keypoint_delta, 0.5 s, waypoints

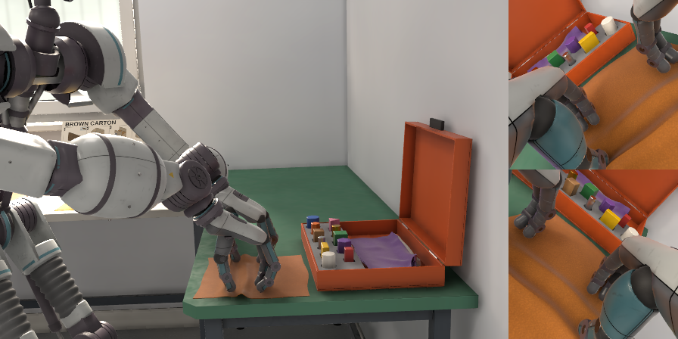R -34 441 1098, 1 100 0, 98 -1 19, 40, tips 22 26 153, 30 87 155, 6 86 154. L -29 440 1266, 2 100 0, -99 2 16, 39, tips 21 -26 153, 30 -86 154, 6 -86 154. Camera 461, -1 18 98, 100 4 0

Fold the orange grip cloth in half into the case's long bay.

R499500500517499503479501496t501512499i500492498m500496499 L497502500496501500505501499t500502500i500500500m500500500
